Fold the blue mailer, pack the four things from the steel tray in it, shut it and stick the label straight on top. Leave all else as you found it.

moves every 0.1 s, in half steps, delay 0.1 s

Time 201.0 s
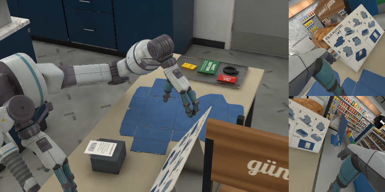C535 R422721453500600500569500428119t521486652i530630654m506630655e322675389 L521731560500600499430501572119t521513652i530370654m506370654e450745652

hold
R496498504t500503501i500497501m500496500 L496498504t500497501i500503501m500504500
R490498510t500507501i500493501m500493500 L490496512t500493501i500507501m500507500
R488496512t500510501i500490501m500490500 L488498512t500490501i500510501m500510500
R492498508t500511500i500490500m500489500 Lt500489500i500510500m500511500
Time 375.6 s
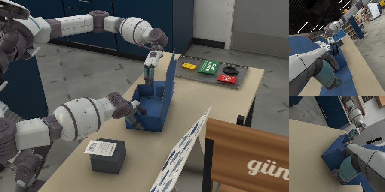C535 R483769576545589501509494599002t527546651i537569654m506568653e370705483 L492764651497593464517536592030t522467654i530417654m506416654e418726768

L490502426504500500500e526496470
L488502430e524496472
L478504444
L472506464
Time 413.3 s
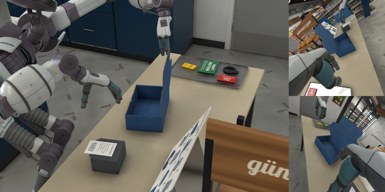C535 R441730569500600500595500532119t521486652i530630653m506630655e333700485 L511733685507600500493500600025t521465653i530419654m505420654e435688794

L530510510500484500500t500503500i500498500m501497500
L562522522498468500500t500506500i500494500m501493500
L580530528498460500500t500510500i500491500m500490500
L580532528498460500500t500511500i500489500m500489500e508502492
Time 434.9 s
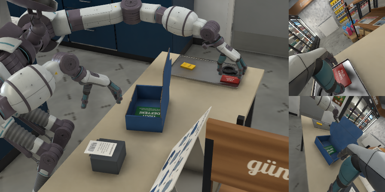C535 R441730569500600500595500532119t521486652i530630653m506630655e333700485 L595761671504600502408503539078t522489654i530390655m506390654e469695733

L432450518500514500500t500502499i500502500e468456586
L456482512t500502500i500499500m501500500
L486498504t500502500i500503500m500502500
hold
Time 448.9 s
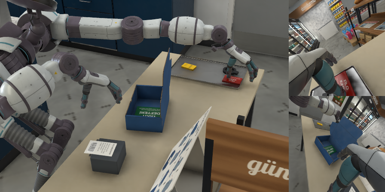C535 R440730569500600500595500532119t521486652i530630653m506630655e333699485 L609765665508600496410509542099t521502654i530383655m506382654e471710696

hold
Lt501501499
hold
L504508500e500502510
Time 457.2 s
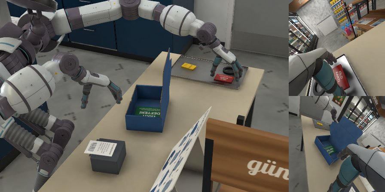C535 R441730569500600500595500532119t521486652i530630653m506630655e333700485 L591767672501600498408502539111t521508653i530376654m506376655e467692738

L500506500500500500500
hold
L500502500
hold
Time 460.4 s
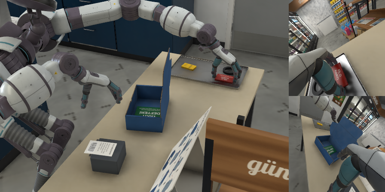C535 R441730569500600500595500532119t521486652i530630653m506630655e333699485 L590768672501600498408502539090t522497653i530387655m506385654e468693737

L500494500
L500488500
L500482500
L500482500
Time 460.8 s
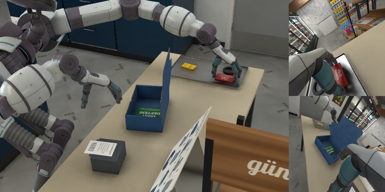C535 R441730569500600500595500532119t521486652i530630653m506630655e333699485 L590767672501600497408502539090t522497653i530387655m506385654e467692737

L500482500
L500482500
L500488500
L500494500
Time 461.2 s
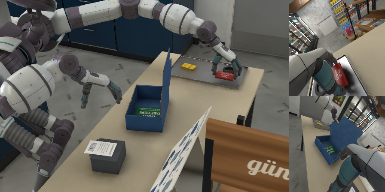C535 R441730569500600500595500532119t521486652i530630653m506630655e333699485 L590764672501600498408502539090t522497653i530387655m506385654e467691738

hold
hold
L500472500502500498500
L494446500e490460508
L466428506504506496500e480440540
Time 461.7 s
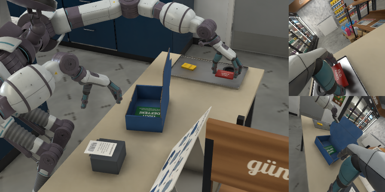C535 R441730569500600500595500532119t521486652i530630653m506630655e333699485 L591760672501600498408502539090t522497653i530387655m506385654e467690738

L432436514506514496500e466434570
L406448525506520496500e455440596
L394462527502524498500t500486500e451456602
L390472529500526500500e445470604
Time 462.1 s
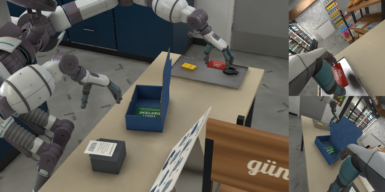C535 R440730569500600500595500532119t521486652i530630653m506630655e333699485 L576748675505600502412504548090t522497653i529387655m506385654e461677750

L390470527500526502500
L388472527502526504500
L388470523502526502500e445512592
L386474515500528502500e448522584
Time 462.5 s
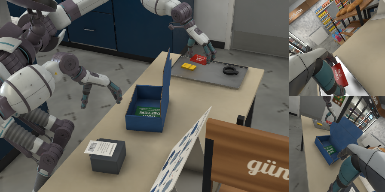C535 R441730569500600500595500532119t521486652i530630653m506630655e333700485 L555742681506600502422504563090t522497653i529387655m506385654e449672771

L386480505500532502500e452518570
L390486487502536502500e460510552
L392494471502540500500e472512536
L398496459502542500500e482512524
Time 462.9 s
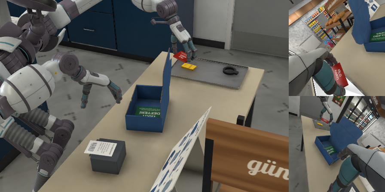C535 R441730570500600500595500532119t521486652i530630653m506630655e333699485 L532738681508600501438504578090t521497653i529387655m506385654e439675786

L402500455502542500500e490514516
L404500453502542500500e494514512
L406502451500542500500e500512504
L412502437500540500500e512504488
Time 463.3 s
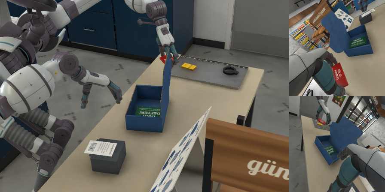C535 R441730569500600500595500532119t521486652i530630653m506630655e333699485 L512738672511599501463503593090t522497653i529387655m506385654e436677790

L422502420500538500500e526500472
L441504402502532502500e546494446
L461506392500526502500e556492430
L475506384500520502500e560488418
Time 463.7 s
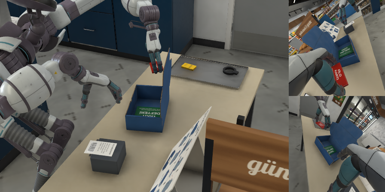C535 R440730570500600500595500532119t521486652i530630653m506630655e333699485 L498738655511599499487502599090t522497653i529387655m506385654e440677785

L481506384498518500500e558492414
L481504384500518500500e555494410
L483504386500518500500e551498410
L483504384498518500500e549500402
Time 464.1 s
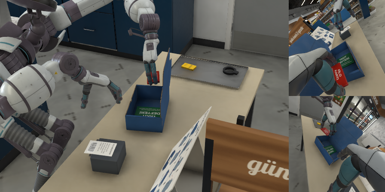C535 R441730569500600500595500532119t521486652i530630653m506630655e333699485 L494739632511599498500502600090t522497653i529387655m506385654e452675767

L483506386498516500500e543502404
L483504386498516500500e539504402
L483504392498516500500e535508402
L490502430498512498500
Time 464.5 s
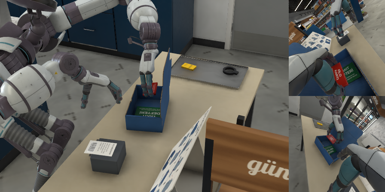C535 R441730569500600500595500532119t521486652i530630653m506630655e333699485 L490740608510599496512503599090t522497653i529387655m506385654e461675747

L496502474
hold
hold
hold
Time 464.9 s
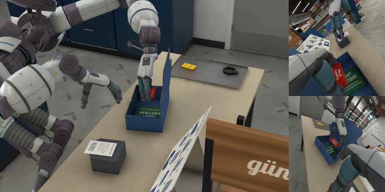C535 R441730570500600500595500532119t521486652i530630653m506630655e333699485 L489741602510599495515503599090t522497653i529387655m506385654e464676739

hold
L500500498
L500500498
hold
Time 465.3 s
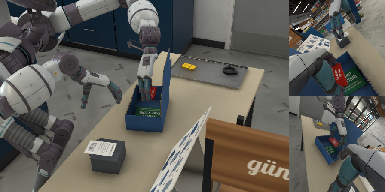C535 R441730569500600500595500532119t521486652i530630653m506630655e333699485 L489741602510599495515503599090t522497653i529387655m506385654e464676739

hold
hold
L504544500
L508586500e512542492
L506612500e514552488
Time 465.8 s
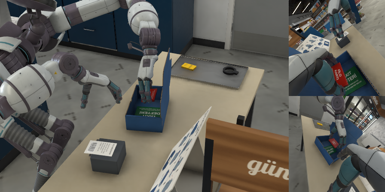C535 R440730569500600500595500532119t521486652i530630653m506630655e333699485 L490746602510599495515503599090t521497653i529387655m506385654e464677739

L504598500e510540492
L498574500
L498550500
L498524500
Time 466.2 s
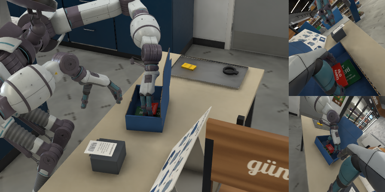C535 R441730569500600500595500532119t521486652i530630653m506630655e333700485 L491764602510599495515503599090t521497653i529387655m506385654e467686737

hold
hold
hold
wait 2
L500500502
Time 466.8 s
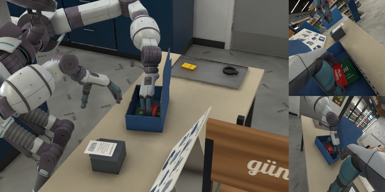C535 R441730569500600500595500532119t521486652i530630653m506630655e333700485 L490766602510599495515503599090t521496653i529387655m506386654e467688737

hold
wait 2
Lt500493500i500505500m500502500
Lt501500500i500500501m500501500
Lt500501500i500499500m500499500
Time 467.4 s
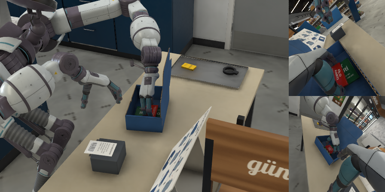C535 R441730569500600500595500532119t521486652i530630653m506630655e333700485 L490766602510599495515503599090t521497653i529386655m506385654e467688737

hold
Lt500501500i500499500m500498500
Lt500501500i500499500m500498500
Lt500504500i500496500m500495500
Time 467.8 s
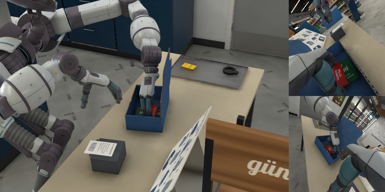C535 R441730569500600500595500532119t521486652i530630653m506630655e333700485 L490766602510599495515503599094t522499653i529384655m506384654e467688737

Li500497500m500497500
Lt500503500i500498500
hold
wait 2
L498456502t500495500i500502500m500504500e494472506
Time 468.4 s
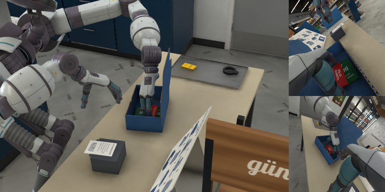C535 R441730569500600500595500532119t521486652i530630653m506630655e333700485 L490766602510599495515503599101t521503653i530381655m506381654e467688737

L496412502i500504500m500505500e490454508
L496382506500498500500i500504500e486446512
L494390516t500497500i500501500m500501500e484450518
L502412546500494500500t499500500i500502500m500501500e476456544
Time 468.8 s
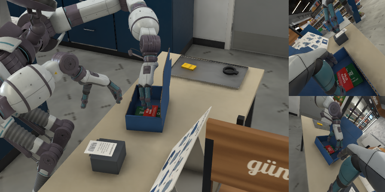C535 R440730569500600500595500532119t521486652i530630653m506630655e333699485 L490749603510599495515503599092t522498653i530385655m506385654e465681739

L508436576500490500500e468466570
L515470602500488502500t500501500e465488588
L517486608500486502500
L519500612500486502500
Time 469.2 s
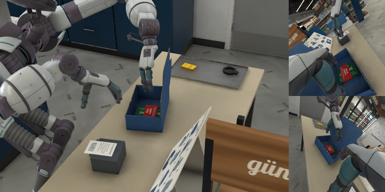C535 R441730569500600500595500532119t521486652i530630653m506630655e333699485 L491738619511599496508503600091t521498653i529387655m506386654e459674752

L517500610502486500500e455506590
L519500612502486500500e450504586
L517498610502486500500e446506586
L519500612500484502500e444514584
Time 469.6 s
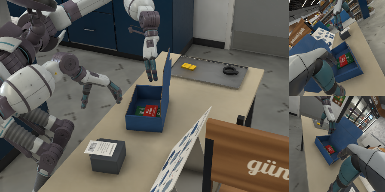C535 R441730569500600500595500532119t521486652i530630653m506630655e333699485 L495738642511599497498503600091t521498653i529387655m506386654e450675771

L523500610500482502500e444512576
L531500608502478502500e446512568
L541502600502472502500e452510556
L548500586500464504500e460502542
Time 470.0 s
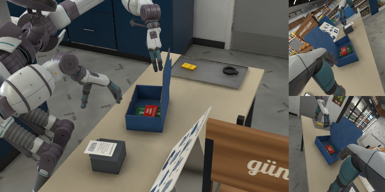C535 R441730570500600500595500532119t521486652i530630653m506630655e333700485 L500738664511599498484504599091t521498653i529387655m506386654e439678787

L554500572500462504500e472500528
L556500564500460504500e478496520
L558504560500460504500e484496514
L562508562500460502500e486492510
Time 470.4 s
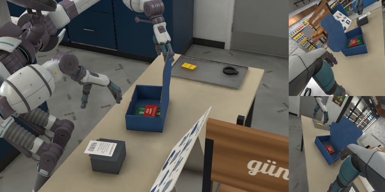C535 R441730569500600500595500532119t521486652i530630653m506630655e333699485 L511738679507600500458504591091t521498653i529387655m506386654e432679794

L566514562500462502500
L574526564500462502500
L580536564500464502500
L582548564500466500500e510510494
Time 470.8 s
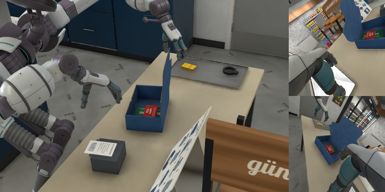C535 R440730569500600500595500532119t521486652i530630653m506630655e333700485 L525741691505600500435503576091t521498653i529387655m506386654e430679796

L582550562498470500500e512510492
L580552560498470500500e516510488
L576550556500472500500
L550532536502482498500
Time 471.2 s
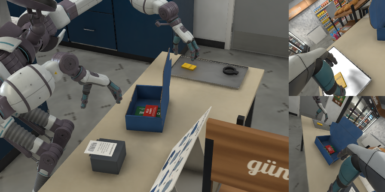C535 R441730569500600500595500532119t521486652i530630653m506630655e333699485 L541751704503600500420502560091t521498653i529387655m506386654e433682794

hold
L502500500
L498498498500500498500
hold
